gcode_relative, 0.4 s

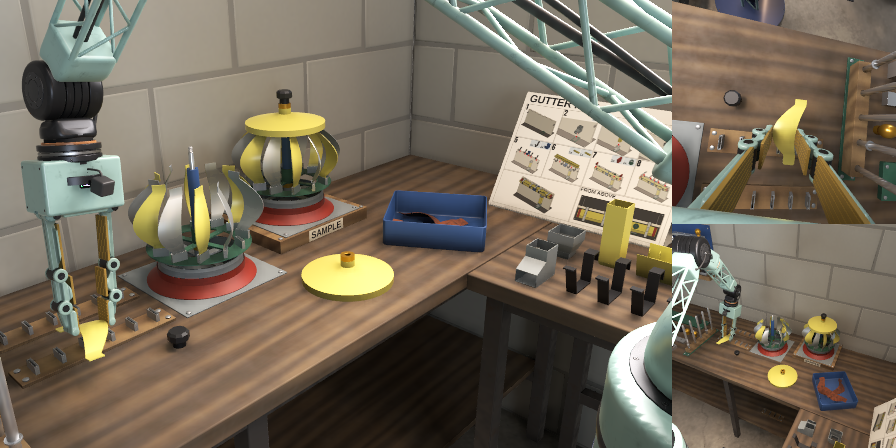R 845 248 862, -16 13 -98, 2 99 13, 44. Base. Camera -42 624 1371, 64 -67 -38, -73 -69 -1

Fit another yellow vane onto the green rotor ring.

G91 G1 X-64.7 Y-16.8 Z-2.1 A4.1 B-0.7 C14.7 S31.9
